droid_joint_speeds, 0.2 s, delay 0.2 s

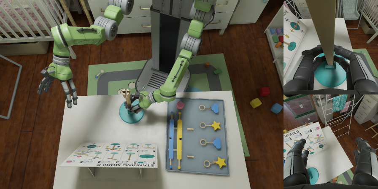R joints 0 23 53 63 38 -115 128, 727 -198 419, 71 0 -71, 0 -100 0, 126, tips 18 -74 147, 18 74 147, -18 74 147, -18 -74 147. L joints -1 -13 38 69 76 -82 40, 553 -1 105, 38 -75 -54, -90 -42 -5, 0, tips 19 4 144, 18 -6 143, -18 -15 146, -18 13 145. Torso joints 784. Base. Camera 871 306 1201, -34 -22 -91, -42 91 -7

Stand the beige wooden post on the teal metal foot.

[0.00, 0.01, -0.01, -0.01, 0.00, 0.01, 0.00, 0.00, 0.000, 0.000, 0.000, 0.000, 0.000, 0.000, 0.000, 0.000, 0.000, 0.000, 0.000, 0.000, 0.01, 0.02, -0.02, -0.03, 0.01, 0.01, -0.03, 1.00, 0.000, 0.000, 0.000, 0.000, 0.000, 0.000, 0.000, 0.000, 0.000, 0.000, 0.000, 0.000, 0.000, 0.000, 0.000, 0.00]
